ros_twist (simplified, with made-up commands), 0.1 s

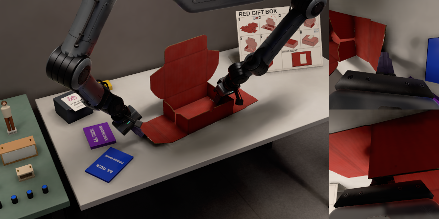R 262 -187 20, 47 12 -87, -24 97 0, 7. L 151 204 41, 13 -50 -86, -21 83 -51, 0. Base. Camera -1036 553 1045, 76 -29 -59, -36 -93 -1

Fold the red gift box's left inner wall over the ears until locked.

right_twist: {linear: {x: 0.000, y: 0.000, z: 0.000}, angular: {x: 0.00, y: 0.00, z: 0.00}}
right_gripper: {position: 0.004}
left_twist: {linear: {x: -0.005, y: 0.001, z: -0.083}, angular: {x: -0.15, y: -0.06, z: 0.00}}
left_gripper: {position: 0.000}
cmd_vel: {linear: {x: 0.000, y: 0.000}, angular: {z: 0.00}}
